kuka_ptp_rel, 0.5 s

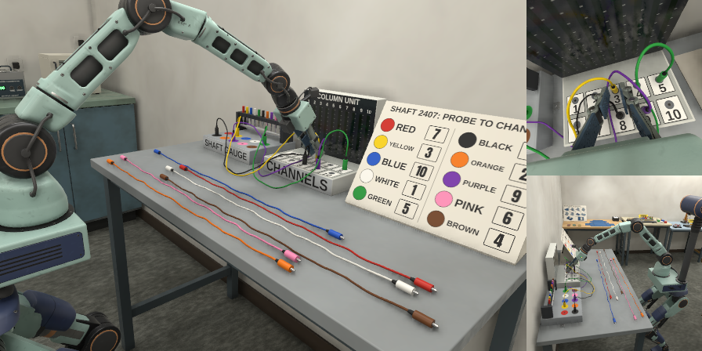R joints 5 40 -6 80 24 23 -27, 780 -89 88, 63 0 -77, 0 -100 0, 24. Torso joints 222. Base. Camera -111 -848 402, 63 70 -33, 75 -66 3

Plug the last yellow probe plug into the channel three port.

PTP_REL {A1 -7.11, A2 -12.62, A3 -6.45, A4 6.87, A5 -3.35, A6 10.44, A7 12.06}
